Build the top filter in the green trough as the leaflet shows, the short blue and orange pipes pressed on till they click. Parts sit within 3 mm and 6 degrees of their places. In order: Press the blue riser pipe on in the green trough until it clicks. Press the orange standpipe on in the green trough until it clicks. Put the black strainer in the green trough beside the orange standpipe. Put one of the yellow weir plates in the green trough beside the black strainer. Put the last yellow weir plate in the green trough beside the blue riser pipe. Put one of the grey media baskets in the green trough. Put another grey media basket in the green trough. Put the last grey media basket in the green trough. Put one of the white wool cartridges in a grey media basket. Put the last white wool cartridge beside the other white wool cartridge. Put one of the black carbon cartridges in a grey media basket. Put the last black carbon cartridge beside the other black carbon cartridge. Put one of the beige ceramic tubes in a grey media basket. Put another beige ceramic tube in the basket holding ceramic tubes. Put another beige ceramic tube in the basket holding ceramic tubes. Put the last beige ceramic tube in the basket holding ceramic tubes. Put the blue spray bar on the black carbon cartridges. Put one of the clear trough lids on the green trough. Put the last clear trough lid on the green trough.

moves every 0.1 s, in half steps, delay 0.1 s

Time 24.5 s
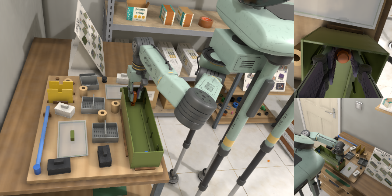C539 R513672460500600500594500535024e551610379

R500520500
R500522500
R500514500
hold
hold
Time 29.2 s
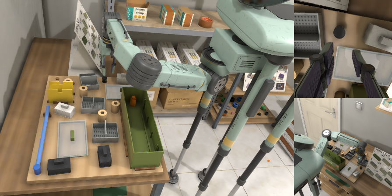C539 R477667497501600499594500535032e513608414

R491506508
R497502501
hold
hold
R500518500500500500504
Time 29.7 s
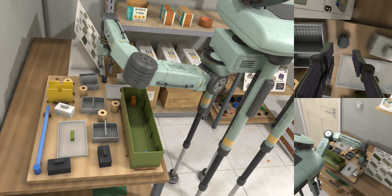C539 R475669500500600500594500535032e511609417

R500538500
R502548501
R502546501e497518497
R499536502e499510496
R500528500
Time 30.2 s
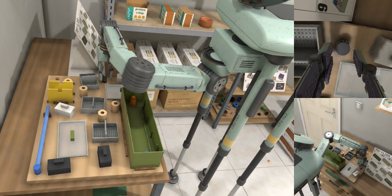C539 R475678500500600500594500534036e510613416

R500516500
hold
hold
hold
R500500500502500501464
hold
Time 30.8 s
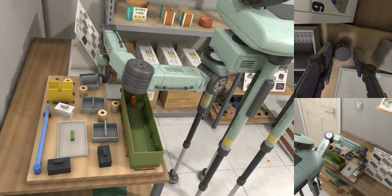C539 R475682500500600500594500535036e509615416

R500500500500500500500
hold
hold
hold
R501486498
